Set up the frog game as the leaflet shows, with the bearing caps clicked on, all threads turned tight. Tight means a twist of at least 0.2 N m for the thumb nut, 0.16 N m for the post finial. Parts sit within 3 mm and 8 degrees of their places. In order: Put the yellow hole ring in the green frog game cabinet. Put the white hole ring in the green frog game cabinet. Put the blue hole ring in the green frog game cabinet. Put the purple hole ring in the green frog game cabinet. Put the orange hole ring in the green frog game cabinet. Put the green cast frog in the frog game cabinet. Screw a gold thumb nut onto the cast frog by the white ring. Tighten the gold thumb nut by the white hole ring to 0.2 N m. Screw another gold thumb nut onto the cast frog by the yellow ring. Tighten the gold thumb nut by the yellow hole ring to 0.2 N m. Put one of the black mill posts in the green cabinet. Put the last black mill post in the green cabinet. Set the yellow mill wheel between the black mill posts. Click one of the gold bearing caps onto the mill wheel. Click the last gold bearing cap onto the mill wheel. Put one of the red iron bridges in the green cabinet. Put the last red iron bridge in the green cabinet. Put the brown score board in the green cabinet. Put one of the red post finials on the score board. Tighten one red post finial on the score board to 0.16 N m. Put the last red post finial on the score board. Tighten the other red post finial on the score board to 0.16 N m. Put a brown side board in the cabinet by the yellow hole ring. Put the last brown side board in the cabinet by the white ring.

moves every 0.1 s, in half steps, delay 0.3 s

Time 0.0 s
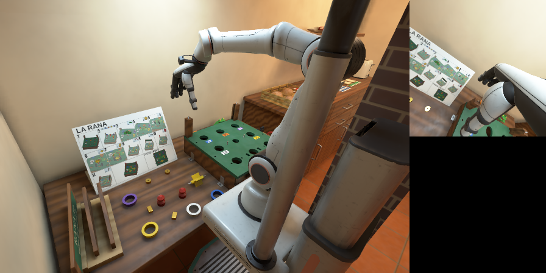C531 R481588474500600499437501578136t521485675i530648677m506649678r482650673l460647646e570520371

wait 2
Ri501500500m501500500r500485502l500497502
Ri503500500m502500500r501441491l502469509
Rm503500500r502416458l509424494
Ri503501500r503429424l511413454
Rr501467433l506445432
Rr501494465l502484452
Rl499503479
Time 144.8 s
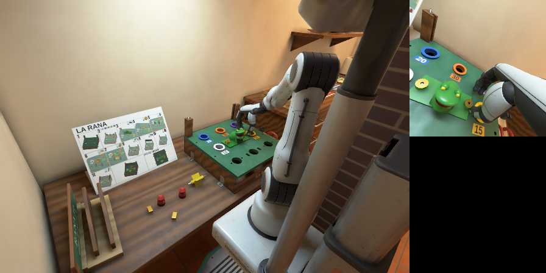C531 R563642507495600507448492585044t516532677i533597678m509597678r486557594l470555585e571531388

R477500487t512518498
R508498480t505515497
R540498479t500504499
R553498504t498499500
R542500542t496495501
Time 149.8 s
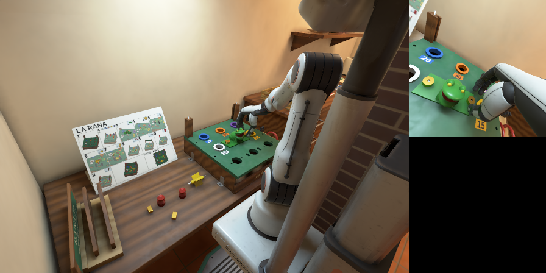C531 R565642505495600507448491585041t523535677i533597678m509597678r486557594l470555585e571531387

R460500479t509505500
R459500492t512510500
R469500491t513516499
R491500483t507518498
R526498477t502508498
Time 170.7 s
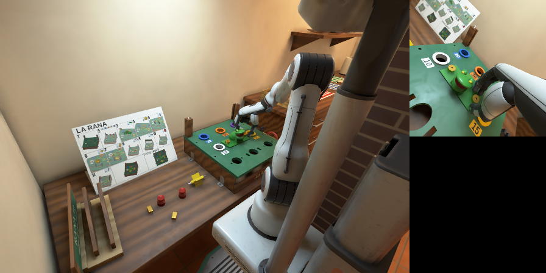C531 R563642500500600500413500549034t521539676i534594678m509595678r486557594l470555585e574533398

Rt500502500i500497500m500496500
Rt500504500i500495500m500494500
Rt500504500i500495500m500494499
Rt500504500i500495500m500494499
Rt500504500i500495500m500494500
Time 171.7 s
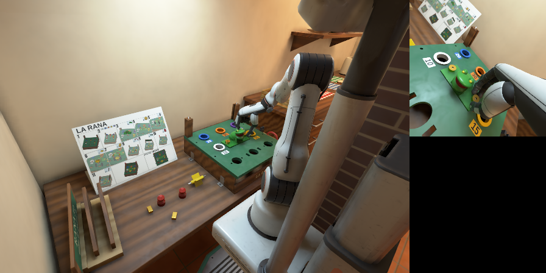C531 R563642500500600500412500548019t521545677i534585678m509586679r486557594l470555585e574533398

Rt503527491i497489495m499486495r500500496l501500496
Rt503529490i497487495m499485494r500500496l501501496
Rt503530489i498486495r500500496l501501496
Rt504532488i497485494m499484493r500500496l501501496
Rt504536485i497483493m499482491r500500496
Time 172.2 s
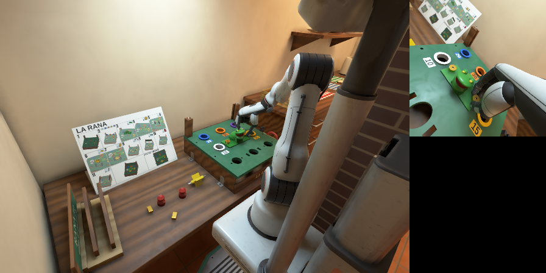C531 R563642500500600500412500548015t521547676i533582678m509585678r486557591l470556582e574533398

Rt504537485m499481491r500501496l500501497
Rt505540483i496481492m499479490r499501496l500501497
R498496499500504500500r499501496l500501497
R498498499500524500500m498479490r499501496l500501497
R498498499500544500500t505541482l500501497
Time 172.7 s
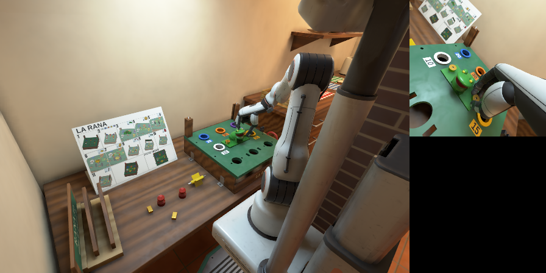C531 R563643500500600500412500548014t521548676i534582677m509584678r486557585l470557577e574533398

R499496498500554500500
R500496500500556500500t509541482i497483493r500502498l500501499
R500498500502556499500
R502498501502554499500t514541483i497485494m498476489r500502499
R500496500501548498500
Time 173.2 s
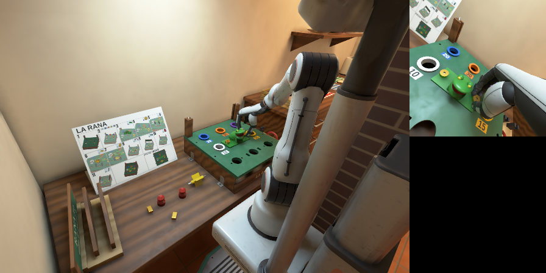C531 R563643499499600499433500574014t515548676i533580677m509586678r486558581l469559573e572532390

R501496502501540498500t515539483m498475487r500502499
R503496503502524499500
R504496501501510498500t518539483m499474487
hold
hold
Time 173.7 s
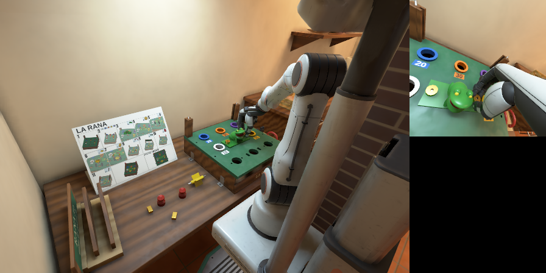C531 R562643499499600499470500595011t513549675i534577676m508587679r486561579l469560572e570531379

Rt515530489i497491496m497479490
Rt505511497i499497498m498492497
Rt500499500i500501500m499500500
Rt500499500i500501500m500501500
Rt500498500i499502500m500501500
Rt501498500i499503500m500502500
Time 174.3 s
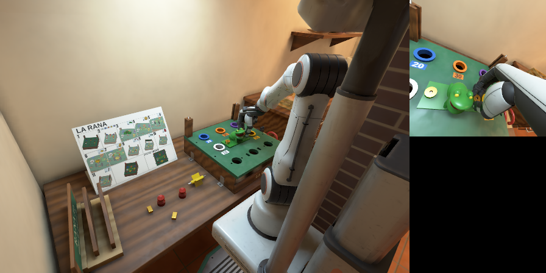C531 R562643499499600499472500596012t513549675i534577676m510588679r486562579l469560572e569531378

Rt502495500i500507500m500505499r500499502l500499502
Rt506491501i500513501m500506499l500500504
Rt506493501i500514501m499503499r500497508l500498505
Rt505497501i499509501r500498505l501497508
R500500500500496500500t503500501i499502501r500498509
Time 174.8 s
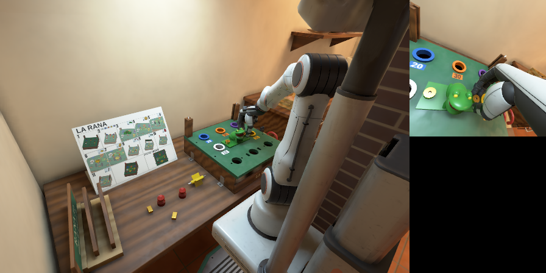C531 R563642500499600500472500596021t513545675i534583677m510592679r486561579l469559573e569530378

R500500500500482500500i499498500r500499507l501500504
R501500498500466500500i500498500r500499506l501500502
R501500498500454500500t501500500l501500502
R500498500500448500500r500500502
R501498502499446502500l500499502
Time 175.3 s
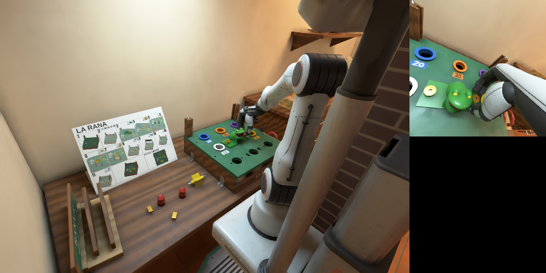C531 R563642500500600499467500594035t520539677i534595678m509595678r486558590l469556582e570531379

R502500501499444502500
R500500500499444502500
R500500500498450501500
R501500498498470501500
hold
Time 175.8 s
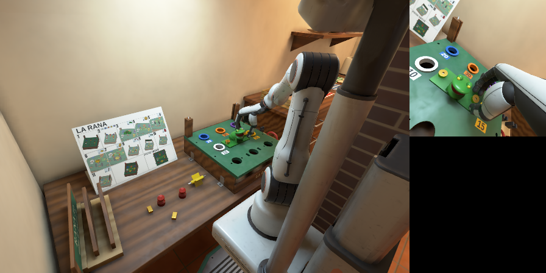C531 R563642500500600500426500567034t521539677i534594678m509595678r486557594l469555585e572532391

R501500498
hold
Rt500498500i500503500m500502500
R501498498t500497500i500504500
R501496498m500502500
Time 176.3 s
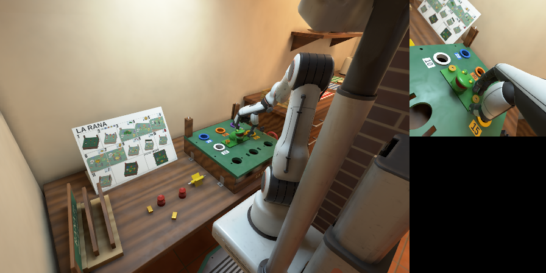C531 R563642500499600500412499548034t521539677i534594678m509595678r486557594l469555585e574533398

hold
hold
R498498499i500499500
R498496499
R501494498
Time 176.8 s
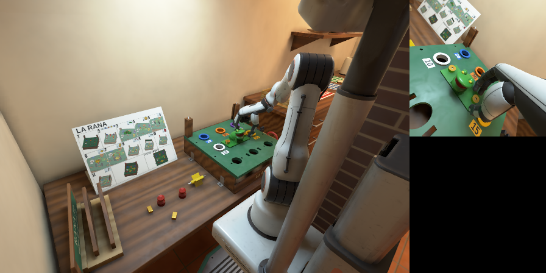C531 R563642500499600499413500548040t521536677i534598678m509597678r486557594l469555585e574533398

R501490498
R500480500
R500466500
R502456501
R506456506501502498500
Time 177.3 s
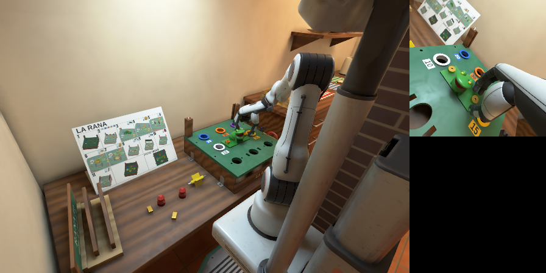C531 R563640500499600499413500548040t521536677i534597678m509597678r486557594l469555585e574533397

R517472526503506497500
R528492544505512497500
R542510561507518496500
R551520572510522495500
R554526577511522493500
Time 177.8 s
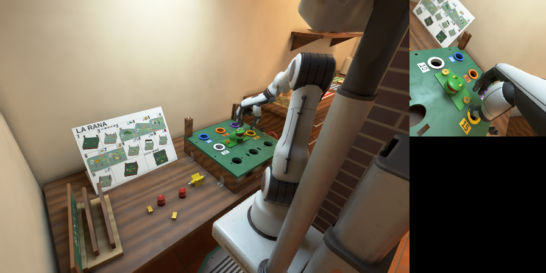C531 R566631504501600501414500551040t521536677i534597678m509597678r486557594l469555585e574533395

R555528580511522493500
R553528579513522491500
R551530578513522491500
R547536571511522491500
R541544563511520491500
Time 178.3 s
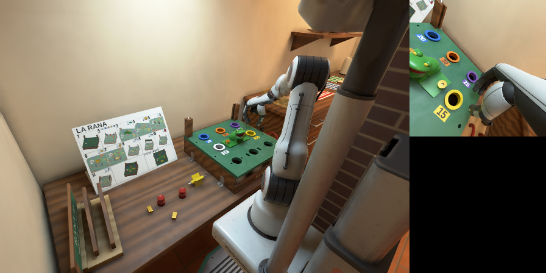C531 R580638525507600507426500567040t521536677i534597678m509597678r486557594l469555585e578536407

R528544544509512492500
R517540526506508495500
R507526511505504497500
R502512501
R499502498
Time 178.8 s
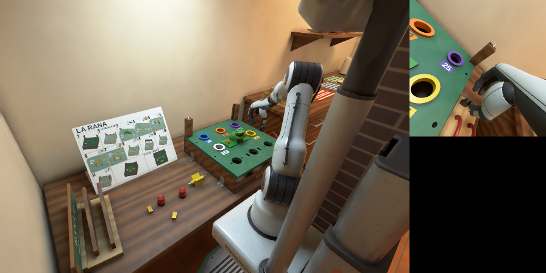C531 R592649541514598511438500578040t521536677i534597678m509597678r486557594l469555585e581543419

hold
hold
hold
Rt500502500m500499500
R501502498t501509498i499497499m500496498r500500498l501500499
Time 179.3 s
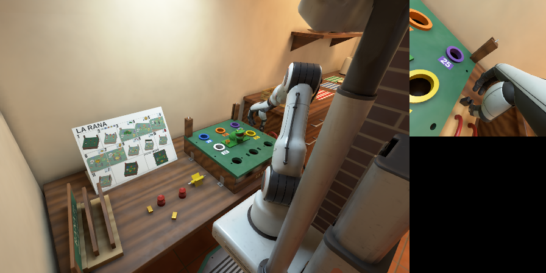C531 R592652543515598513439499579040t521536677i534597678m509597678r486557594l469555585e582544421

R501510498t500503500i500498500m500497500r499500500l501500500
R501518498t501506499i500498500m500497499r500500499l501500499
R501528498t501513497i499494499m499494498r500500497l500501497
R499536498t500499500i500501500m499500500r500500501l500500501
R499534498i500500501m500501501r500500501l500500501
R498524499t499491502
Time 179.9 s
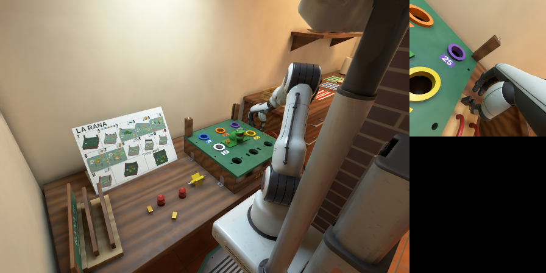C531 R592655543515598513439499579030t522542676i534594678m509593677r486557593l470555584e582544422

R501512498
R501506498
hold
hold
hold
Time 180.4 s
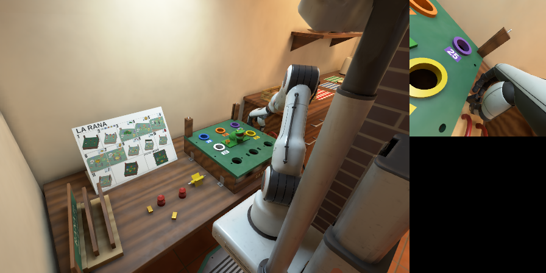C531 R593662543515598513439499579032t521540676i533593678m509593678r486557594l470555584e583546425

hold
hold
R499496498
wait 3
Rt500506500i500493499m500496500
hold
Ri500494500m500495500
Rt500504500i500496500m500495500
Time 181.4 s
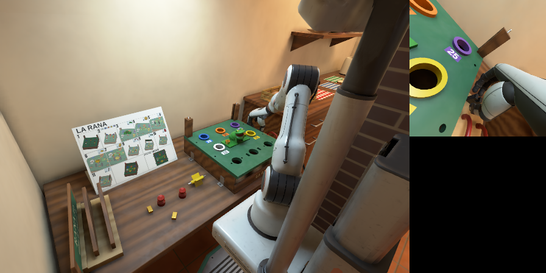C531 R592662543515598513439499579032t521540677i533593678m509593678r486557594l470555584e583546425

Rt500504500i500496500
Rt500504500i500495500m500495500
Rt500499500i500496500m500495500
Ri501500500m500495500
Rt500502500i500499500m500500499
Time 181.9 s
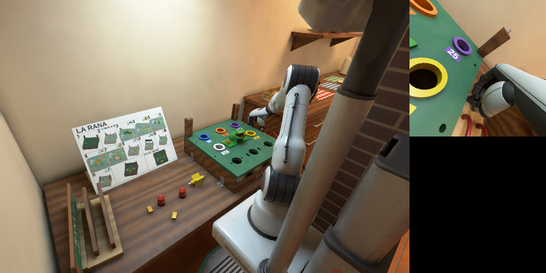C531 R592662543515598513439499579017t521547677i533584678m509586678r486557594l470555584e583546425

Rt501512497i499496499m500498499r500500498l500500498
Rt502521494i498491497m500495497r500500496l501500496
Rt502524492i498489496m499491496r500500496l501501496
Rt503522493r500500496l501501496
Ri498488496m499490496r500500496l501501496
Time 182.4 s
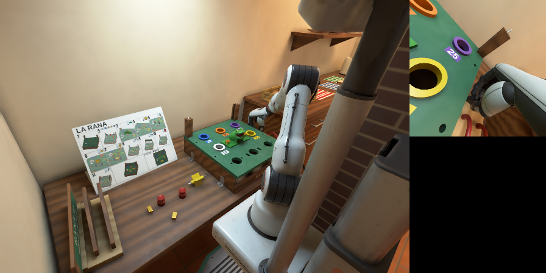C531 R592662543515598513439499579013t521548677i534582678m509583677r486557593l470556584e583546425

Rr500500496
Rr500501496l500501497
Rr499501496l500501497
hold
R501496498r499501496l500501497
